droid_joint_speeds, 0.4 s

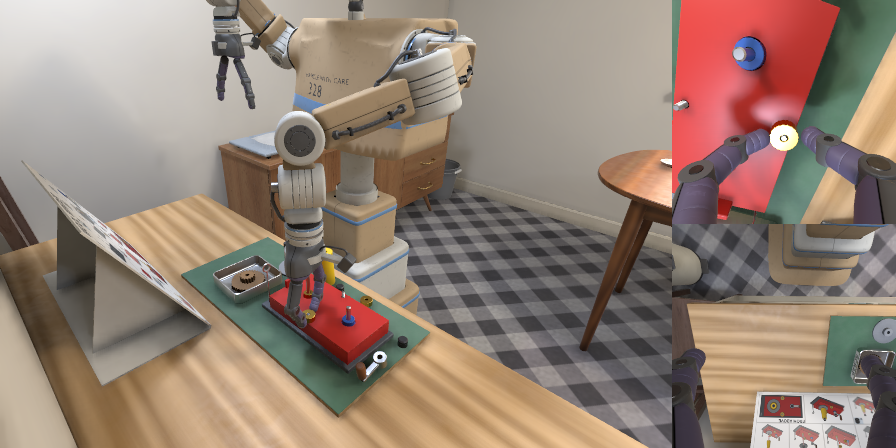R joints 143 21 -103 119 -70 45 101, 288 -153 338, 0 0 -100, 0 100 0, 126, tips 0 -74 146, 0 74 147. L joints 92 31 -110 67 -72 8 -32, 469 337 65, 0 0 -100, 93 37 0, 25, tips 0 23 146, 0 -19 146. Torso joints 503. Base. Camera 801 765 522, -60 -65 -47, -73 68 0

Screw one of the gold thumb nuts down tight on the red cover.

[-0.02, 0.00, 0.00, 0.01, 0.01, -0.02, 0.01, 0.00, 0.000, 0.000, 0.000, 0.000, 0.000, 0.000, 0.01, -0.02, -0.07, -0.01, 0.05, 0.04, 0.23, 0.79, 0.000, 0.000, 0.000, 0.000, -0.011, 0.002, 0.006, 0.000, 0.000, 0.000]
